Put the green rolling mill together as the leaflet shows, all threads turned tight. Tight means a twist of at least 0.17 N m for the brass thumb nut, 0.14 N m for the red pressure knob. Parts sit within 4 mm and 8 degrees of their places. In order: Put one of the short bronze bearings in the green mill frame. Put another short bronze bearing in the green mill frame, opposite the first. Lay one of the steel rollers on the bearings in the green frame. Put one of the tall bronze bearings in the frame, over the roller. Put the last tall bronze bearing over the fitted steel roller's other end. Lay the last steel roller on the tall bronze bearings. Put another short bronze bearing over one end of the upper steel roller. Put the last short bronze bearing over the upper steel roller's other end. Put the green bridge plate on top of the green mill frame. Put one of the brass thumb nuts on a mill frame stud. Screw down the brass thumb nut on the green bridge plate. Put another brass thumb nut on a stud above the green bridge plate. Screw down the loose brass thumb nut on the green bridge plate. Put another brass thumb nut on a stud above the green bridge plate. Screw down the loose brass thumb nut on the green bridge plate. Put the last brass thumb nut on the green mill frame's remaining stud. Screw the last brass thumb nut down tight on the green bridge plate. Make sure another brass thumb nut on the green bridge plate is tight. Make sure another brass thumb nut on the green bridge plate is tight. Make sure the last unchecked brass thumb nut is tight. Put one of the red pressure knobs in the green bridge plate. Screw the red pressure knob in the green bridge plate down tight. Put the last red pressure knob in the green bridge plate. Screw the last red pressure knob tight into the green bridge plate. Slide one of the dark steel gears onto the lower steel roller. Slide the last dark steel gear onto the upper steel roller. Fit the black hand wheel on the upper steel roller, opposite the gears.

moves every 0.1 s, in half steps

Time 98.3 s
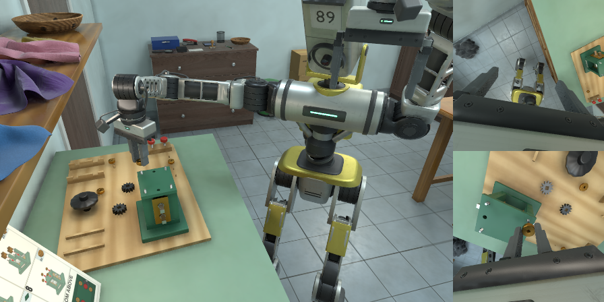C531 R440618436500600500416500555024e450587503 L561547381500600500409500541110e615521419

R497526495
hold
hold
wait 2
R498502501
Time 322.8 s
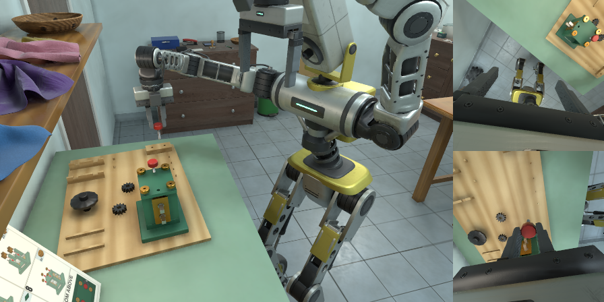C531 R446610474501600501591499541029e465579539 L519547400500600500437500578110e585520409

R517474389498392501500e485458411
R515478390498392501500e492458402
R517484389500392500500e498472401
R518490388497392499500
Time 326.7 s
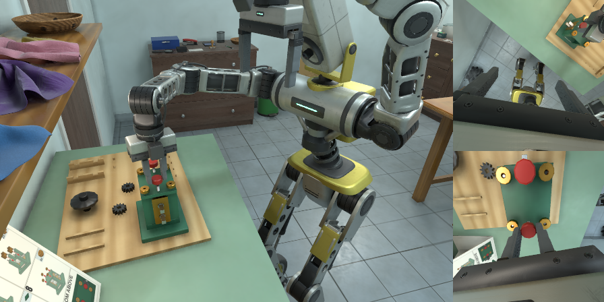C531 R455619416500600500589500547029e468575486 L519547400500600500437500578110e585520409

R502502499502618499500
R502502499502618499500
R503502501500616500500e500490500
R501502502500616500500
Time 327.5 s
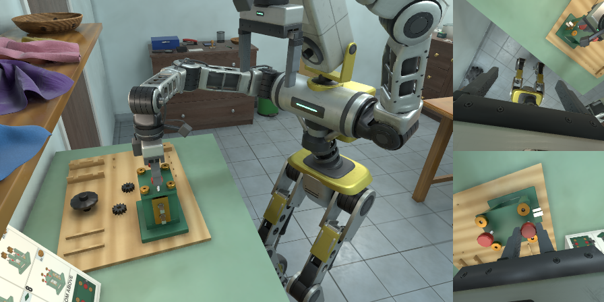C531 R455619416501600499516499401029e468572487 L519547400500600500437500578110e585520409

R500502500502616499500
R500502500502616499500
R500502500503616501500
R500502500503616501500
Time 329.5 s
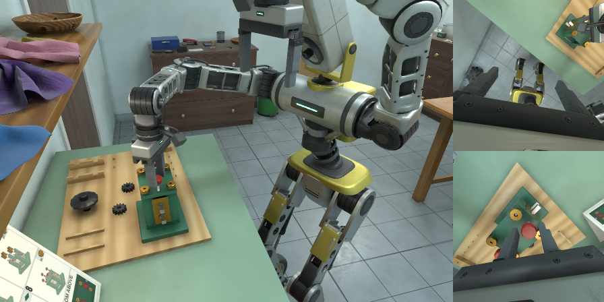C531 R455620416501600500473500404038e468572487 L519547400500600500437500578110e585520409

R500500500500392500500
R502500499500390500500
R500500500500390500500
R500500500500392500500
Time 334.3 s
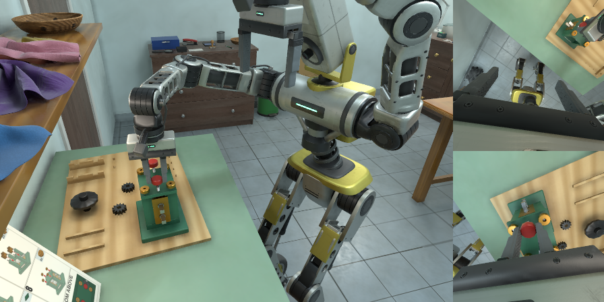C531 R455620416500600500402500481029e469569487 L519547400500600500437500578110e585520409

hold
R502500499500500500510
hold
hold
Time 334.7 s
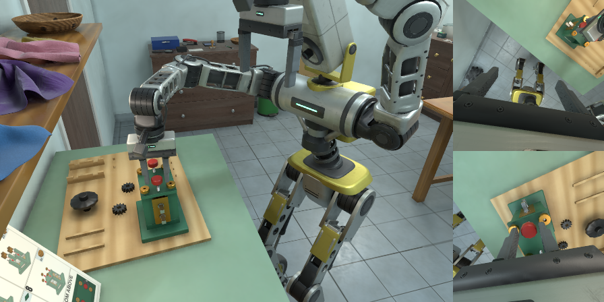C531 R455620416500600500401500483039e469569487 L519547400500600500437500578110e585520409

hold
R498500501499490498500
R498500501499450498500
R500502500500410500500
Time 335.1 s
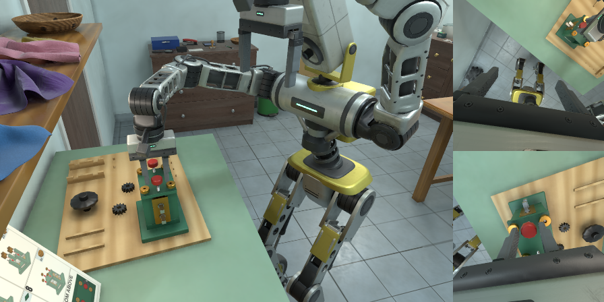C531 R455620416501600500406501467039e469570487 L519547400500600500437500578110e585520409

R500500500500392500500
R500500500500386500500
R500500500500386500500
R498500501500388500500
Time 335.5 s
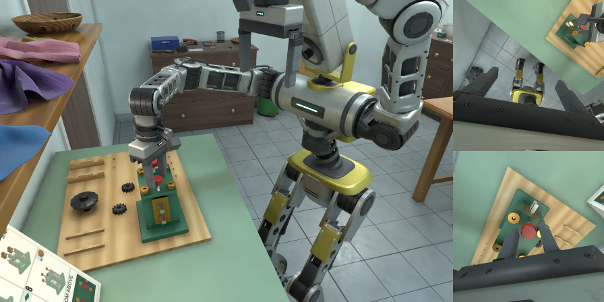C531 R455620416501600500463500407039e469572486 L519547400500600500437500578110e585520409

R500500500500388500500
R500500500500386500500
R500500500500386500500
R500500500499386498500
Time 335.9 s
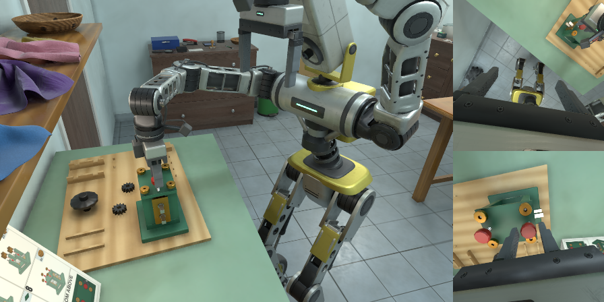C531 R455620416500600500547500412039e468573486 L519547400500600500437500578110e585520409

R500500500499386498500
R500500500500388500500
R500500500500388500500
R500500500500386500500
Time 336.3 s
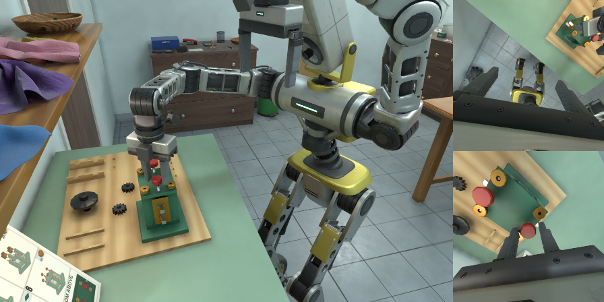C531 R455620416500600500595500468039e468575486 L519547400500600500437500578110e585520409

R500500500499386498500
R500500500499386498500
R500502500500388500500
R500500500500388500500
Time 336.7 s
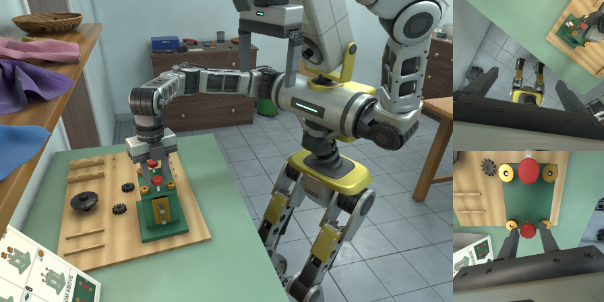C531 R455620416500600500579500561039e468576486 L519547400500600500437500578110e585520409

R500500500500386500500
R500500500500386500500
R500500500499386498500
R500500500499386498500e500496500
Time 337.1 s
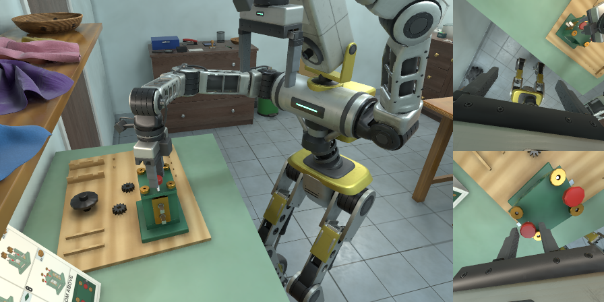C531 R455620416500600500504500600039e468577486 L519547400500600500437500578110e585520409

R500500500500388500500
R500500500500388500500
R500500500500386500500
R500500500500394500462
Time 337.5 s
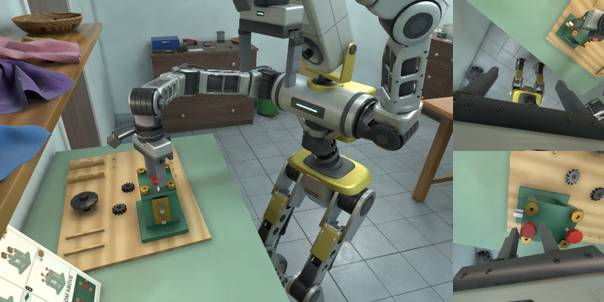C531 R455620416500600500426500568039e468577486 L519547400500600500437500578110e585520409

R500500500500434500500
hold
hold
R500500500500508500500
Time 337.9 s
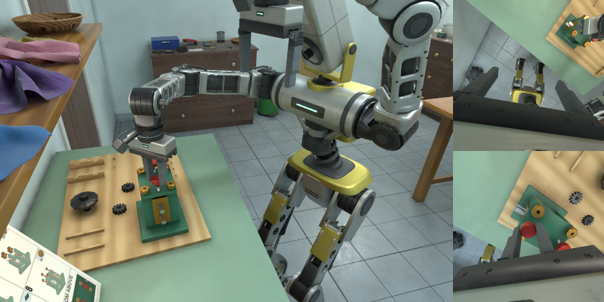C531 R455620416500600500410500544029e468577486 L519547400500600500437500578110e585520409

R500500500500548500500
R500500500500592500500
R500500500500610500500
R500500500500612500500
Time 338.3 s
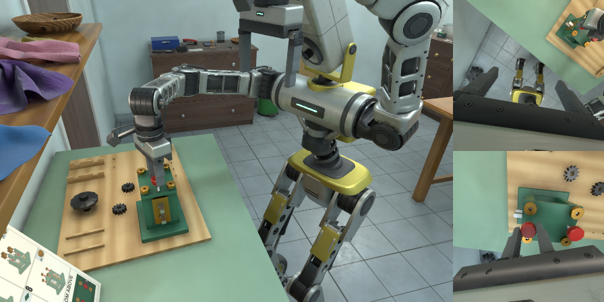C531 R455620416500600500449500586029e468577486 L519547400500600500437500578110e585520409

R500500500500614500500
R500500500500614500500
R500500500501614502500
R500500500501614502500
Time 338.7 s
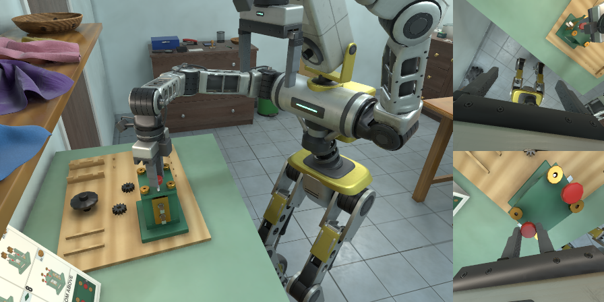C531 R455620416500600500533500595029e468576486 L519547400500600500437500578110e585520409

R500500500500612500500
R500500500500612500500e501490502
R501500502500614500500
R501500502500614500500
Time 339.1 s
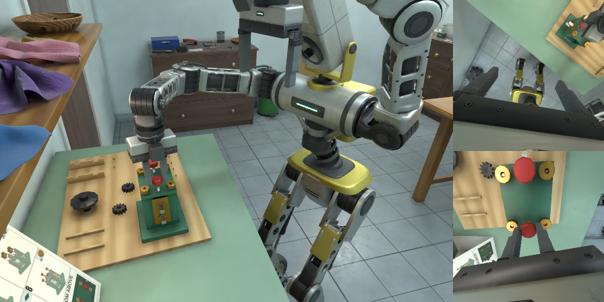C531 R455620416500600500593500536029e468575487 L519547400500600500437500578110e585519409

R501500502502614499500
R501500502502614499500
R501500502500614500500
R501500502500612500500
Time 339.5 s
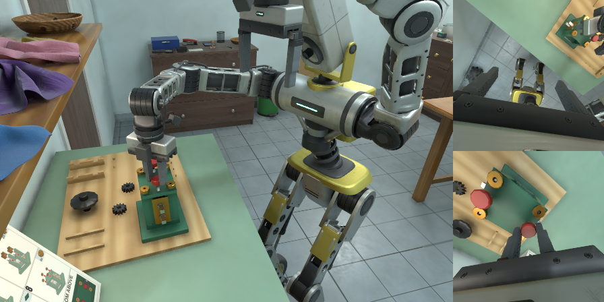C531 R454620416500600500588500452029e468574487 L519547400500600500437500578110e585519409

R501500502502612499500
R503500501502614499500
R503500501500614500500
R503500501500614500500e503488501
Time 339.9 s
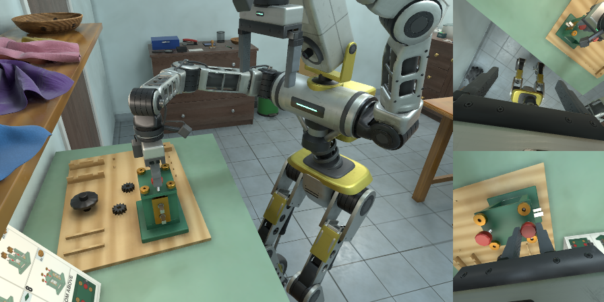C531 R454620416500600500520500402029e468573487 L519547400500600500437500578110e585519409

R503500501502614499500
R503500501500612500500
R503500501500612500500
R502500499502614499500
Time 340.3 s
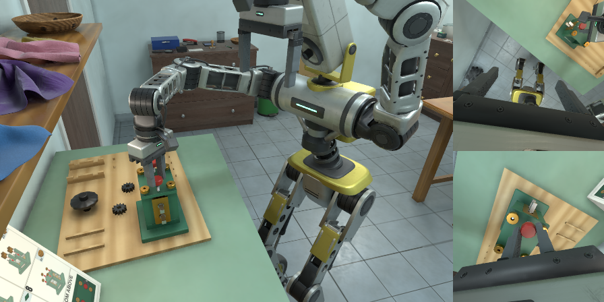C531 R454620416500600500438500421029e469571487 L519547400500600500437500578110e585520409

R502500499500614500500
R502500499500604500500
R502500499500564500500
R502500499500522500500
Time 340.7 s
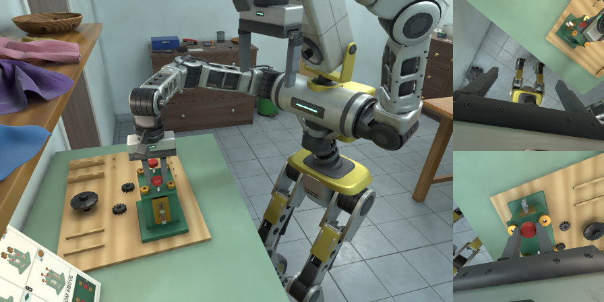C531 R455620416500600500402500481029e469570487 L519547400500600500437500578110e585520409

hold
hold
R502500499500500500510
hold
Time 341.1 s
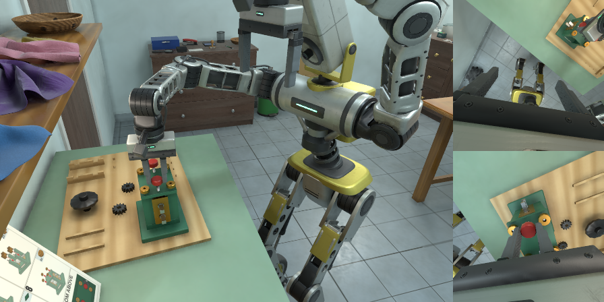C531 R455620416500600500402500483038e469570487 L519547400500600500437500578110e585520409

hold
hold
R498500501499474498500
R498500501499428498500
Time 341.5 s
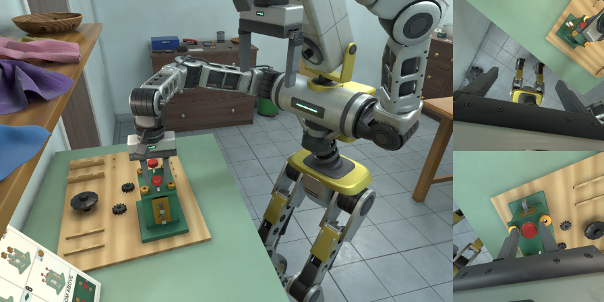C531 R455620416500600500403500475039e469570487 L519547400500600500437500578110e585520409

R498500501500396500500
R500500500500388500500
R500500500500388500500
R500502500500386500500
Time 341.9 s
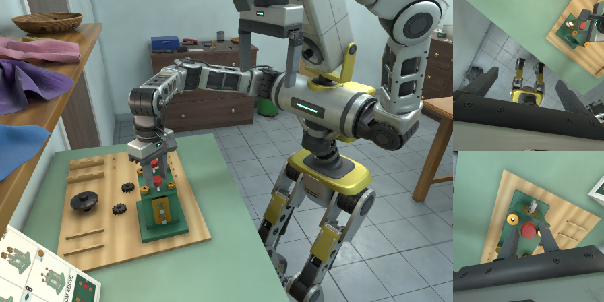C531 R455620416500600500453500412039e469572487 L519547400500600500437500578110e585520409

R500500500500386500500
R500500500500386500500
R500500500500386500500
R500500500499388498500
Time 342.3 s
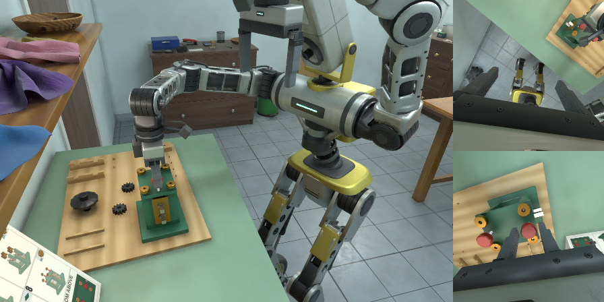C531 R455620416500600500538500407039e468574486 L519547400500600500437500578110e585520409

R500500500499388498500
R500500500500386500500
R500500500500386500500
R502500499500386500500e500498500
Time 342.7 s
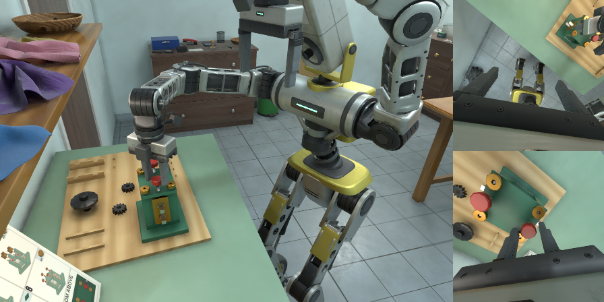C531 R455620416500600500595500469039e468575486 L519547400500600500437500578110e585520409

R500500500500386500500
R500500500499388498500
R500502500499388498500
R499500498500386500500
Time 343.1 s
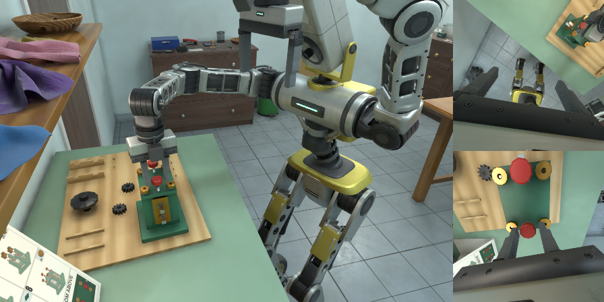C531 R455620416501600500585499552039e468575486 L519547400500600500437500578110e585520409

R500500500500386500500
R500500500499386498500
R500500500500388500500
R500500500500388500500
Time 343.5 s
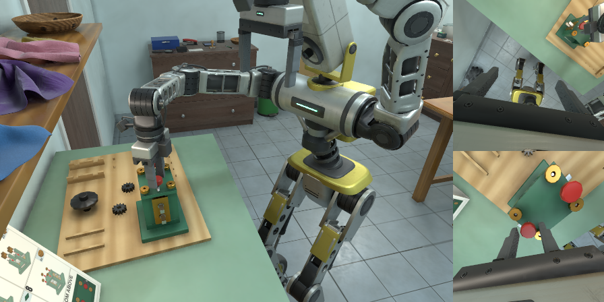C531 R455620416500600500515500599039e468576486 L519547400500600500437500578110e585520409

R500500500500386500500
R500500500500386500500
R500500500500386500500
R500500500500386500500
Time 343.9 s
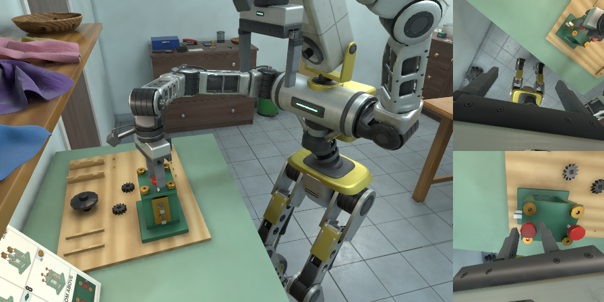C531 R455620416500600500434500575039e468577486 L519547400500600500437500578110e585520409

R500500500500414500462
R500500500500460500500
hold
hold
